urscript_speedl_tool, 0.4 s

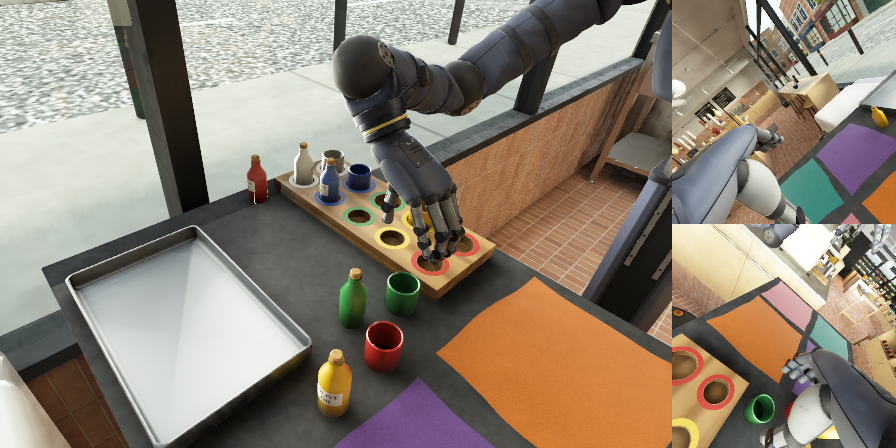R 123 343 445, 1 100 0, 71 -1 -70, 79, tips 15 0 124, 22 94 126, 4 94 125, -13 94 122, -27 93 108. L 426 157 180, -37 91 -20, 79 42 44, 96, tips 15 12 123, 21 -106 124, 4 -106 125, -13 -107 122, -28 -104 102. Base. Camera 479, 3 60 80, 100 -4 0

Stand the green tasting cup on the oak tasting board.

speedl(in_tool([-0.023, 0.010, 0.063, 0.01, 0.00, -0.14]), a=5) # right
rq_move(43) # right
set_thumb([0.000, 0.000, 0.000]) # right
set_index([0.000, 0.000, 0.000]) # right
set_middle([0.000, 0.000, 0.000]) # right
set_ring([0.000, 0.000, 0.000]) # right
set_little([0.000, 0.000, 0.000]) # right
speedl(in_tool([0.000, 0.000, 0.000, 0.00, 0.00, 0.00]), a=5) # left
rq_move(0) # left
set_thumb([0.000, 0.000, 0.000]) # left
set_index([0.000, 0.000, 0.000]) # left
set_middle([0.000, 0.000, 0.000]) # left
set_ring([0.000, 0.000, 0.000]) # left
set_little([0.000, 0.000, 0.000]) # left
set_base([0.000, 0.000, 0.000])
